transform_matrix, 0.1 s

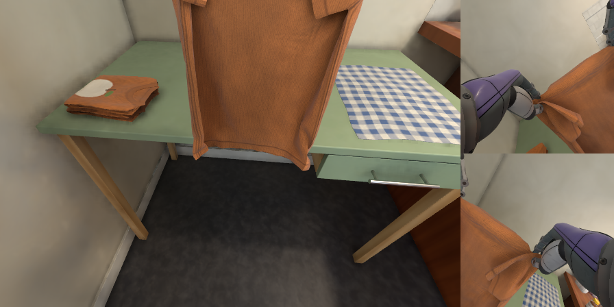R 542 -114 1199, 49 5 -87, 87 9 49, 1, tips 17 44 121, 22 60 125, 4 59 125, -12 55 122. L 542 114 1198, 48 -7 -87, -86 12 -49, 1, tips 16 -43 122, 22 -61 126, 5 -58 125, -12 -52 121. Base. Head 6 46. Camera 209 8 1145, 69 7 -72, 10 -100 0
right matrix: -0.104 0.866 0.490 0.542 0.995 0.091 0.049 -0.114 -0.002 0.493 -0.870 1.199; gripper: 0.001; thumb: 0.017 0.044 0.121; index: 0.022 0.060 0.125; middle: 0.004 0.059 0.125; ring: -0.012 0.055 0.122
left matrix: -0.143 -0.863 0.485 0.542 -0.990 0.122 -0.074 0.114 0.005 -0.491 -0.871 1.198; gripper: 0.001; thumb: 0.016 -0.043 0.122; index: 0.022 -0.061 0.126; middle: 0.005 -0.058 0.125; ring: -0.012 -0.052 0.121
base: 0.000 0.000 0.000
head: 0.100 0.800

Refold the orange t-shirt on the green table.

right matrix: -0.104 0.894 0.436 0.552 0.995 0.094 0.044 -0.114 -0.002 0.439 -0.899 1.164; gripper: 0.000; thumb: 0.017 0.057 0.116; index: 0.021 0.046 0.120; middle: 0.004 0.054 0.123
left matrix: -0.143 -0.888 0.437 0.551 -0.990 0.128 -0.063 0.115 0.000 -0.442 -0.897 1.164; gripper: 0.000; thumb: 0.018 -0.059 0.116; index: 0.020 -0.044 0.120; middle: 0.005 -0.052 0.122; ring: -0.012 -0.053 0.121
head: 0.097 0.800
